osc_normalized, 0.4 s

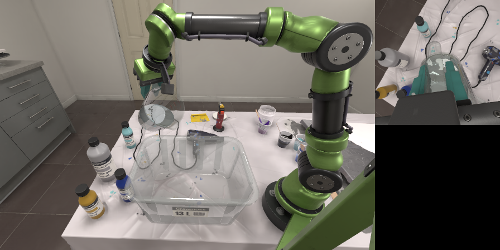R 461 212 356, 55 -6 -84, -11 -99 0, 26. Camera 44 440 562, 59 -55 -59, -68 -73 0

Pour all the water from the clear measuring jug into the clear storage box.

[-0.074, 0.003, 0.007, -0.017, -0.254, 0.002, 1.00]
